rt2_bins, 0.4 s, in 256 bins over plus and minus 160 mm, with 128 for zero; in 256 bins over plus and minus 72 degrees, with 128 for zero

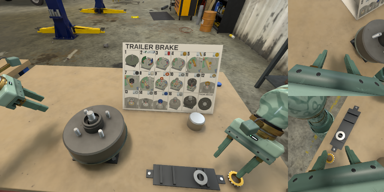R 286 -289 897, -20 45 -87, 92 40 0, 57. L 593 273 955, 25 -44 -86, -88 -47 -1, 56. Base. Head -12 42. Camera 182 -18 1298, 73 -15 -67, -21 -98 0

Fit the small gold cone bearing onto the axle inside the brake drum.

0 111 94 119 130 128 136 123 128 128 128 128 128 128 126 128 128 128 128 128
